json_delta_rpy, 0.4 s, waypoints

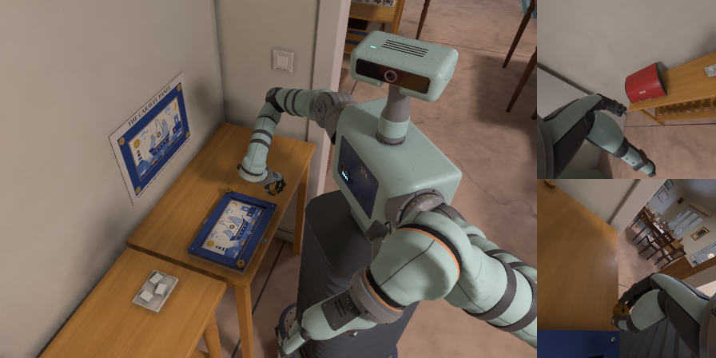R 181 -333 70, 0 -1 -100, -95 -30 1, 18, tips 13 22 105, 18 52 106, 3 53 105. L 378 414 575, 0 0 -100, -100 0 0, 81, tips 13 10 103, 18 -89 104, 3 -90 105. Base. Camera 511 601 1092, -23 -68 -70, -95 31 0

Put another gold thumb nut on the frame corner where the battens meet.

{"right": {"position": {"x": 17.5, "y": 31.6, "z": 0.6}, "rotation": {"roll": 0.4, "pitch": -0.1, "yaw": 2.0}, "grip": 0.04, "thumb": {"thumb_x": 1.0, "thumb_y": 11.5, "thumb_z": -2.9}, "index": {"index_x": -0.6, "index_y": -8.2, "index_z": -2.4}, "middle": {"middle_x": 0.3, "middle_y": -3.7, "middle_z": -1.5}}, "left": {"position": {"x": 0.0, "y": 0.9, "z": -0.1}, "rotation": {"roll": -0.1, "pitch": 0.0, "yaw": 0.0}}, "base": {"forward": 0.1, "left": 0.0, "turn_left": 0.0}}
